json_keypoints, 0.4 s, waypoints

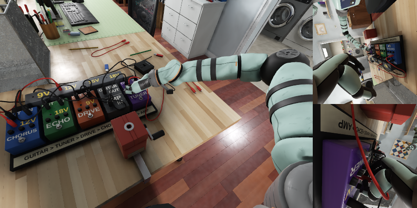R 608 -139 69, 77 29 -57, -36 93 -1, 0, tips 10 33 89, 15 51 92, 6 38 53. L 497 427 300, 73 -23 -64, 30 96 -1, 20, tips 13 -17 91, 14 -62 92, 5 -37 62. Base. Head -24 38. Camera 189 -32 482, 55 -33 -77, -40 -91 10
{"right": {"points": [515.9, -173.6, 137.1, 612.0, -148.5, 69.0, 604.9, -129.8, 68.8], "thumb": [10.2, 33.3, 88.8], "index": [14.9, 50.7, 92.1], "middle": [5.5, 37.7, 52.6]}, "left": {"points": [409.3, 454.6, 377.0, 502.8, 445.9, 299.7, 491.1, 407.9, 300.0], "thumb": [13.4, -16.7, 90.8], "index": [13.7, -61.6, 91.6], "middle": [5.2, -36.7, 62.4]}, "base": [0.0, 0.0, 0.000], "head": [-0.426, 0.668]}

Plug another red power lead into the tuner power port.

{"right": {"points": [516.4, -174.3, 139.4, 612.5, -149.5, 71.2, 605.4, -130.8, 70.9], "thumb": [18.4, 55.0, 72.8], "index": [21.0, 26.7, 73.3], "middle": [5.5, 37.8, 52.5]}, "left": {"points": [410.3, 453.4, 377.3, 503.7, 444.6, 299.9, 492.1, 406.9, 300.3], "thumb": [13.2, -16.6, 90.8], "middle": [5.2, -36.7, 62.5]}, "base": [0.1, 0.0, 0.000]}
